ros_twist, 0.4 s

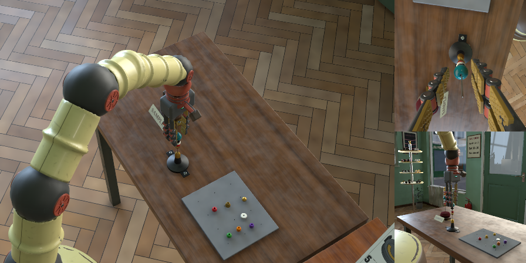R 643 58 167, -1 0 -100, -97 23 1, 39. Camera -192 -575 1602, 49 33 -81, 58 -82 2

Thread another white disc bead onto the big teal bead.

twist: {linear: {x: -0.027, y: -0.141, z: -0.023}, angular: {x: 0.00, y: -0.01, z: 0.43}}
gripper: {position: 0.030}
